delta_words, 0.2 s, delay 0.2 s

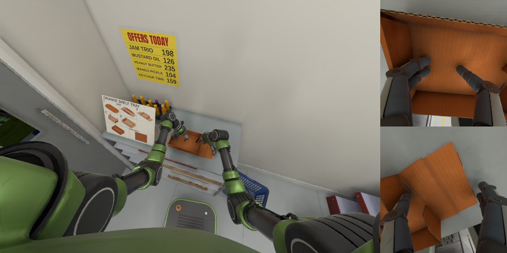R 123 838 415, 3 100 -2, 72 -4 -69, 126, tips 0 -75 146, 12 74 147, -12 73 147. L -71 844 484, -1 100 1, 95 1 -30, 50, tips 0 34 146, 12 -33 147, -12 -34 147. Base. Camera 862, 0 81 58, 100 0 0

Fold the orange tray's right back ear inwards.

R left 23 down 1 away 30 tipaway 0t500499500i500501500m500500501 L left 1 down 13 near 2 tipleft 1 open 10t500508502i500500501m500498501 B500500500
